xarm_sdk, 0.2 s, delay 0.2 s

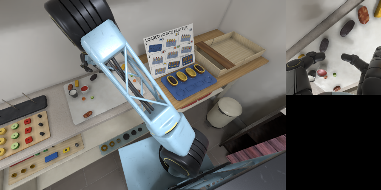R 757 258 86, 4 -2 -100, -49 -87 0, 45, tips 0 -35 158, 30 125 157, 0 33 160, -30 125 156. Camera 8 179 761, 54 -20 -82, -35 -94 0
arm.set_servo_cartesian([756.9, 257.6, 86.1, -179.7, -2.4, -29.7])
arm.set_gripper_position(249)
arm.move_thumb(0.0, -35.1, 157.7)
arm.move_index(30.3, 125.2, 156.6)
arm.move_middle(0.0, 32.8, 160.4)
arm.move_ring(-30.3, 125.1, 156.5)

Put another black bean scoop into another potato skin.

arm.set_servo_cartesian([777.4, 288.8, 74.8, -179.7, -2.5, -43.6])
arm.move_thumb(0.0, -35.2, 157.8)
arm.move_index(30.3, 124.4, 157.2)
arm.move_middle(0.0, 32.9, 160.3)
arm.move_ring(-30.3, 125.6, 156.0)
